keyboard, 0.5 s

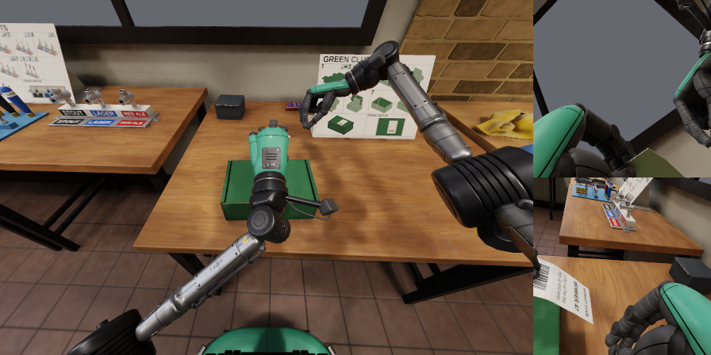R 118 269 463, -34 89 -30, -85 -16 51, 0, tips 15 41 124, 23 50 125, 6 51 125, -10 41 60, -21 40 55. L 22 245 361, 0 39 92, -1 92 -39, 0, tips 15 -41 124, 24 -53 125, 7 -52 125, -10 -43 56, -22 -42 51. Base. Head 0 34. Camera 434, 0 73 68, 100 0 0

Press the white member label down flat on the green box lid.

B -81 -17 1.2
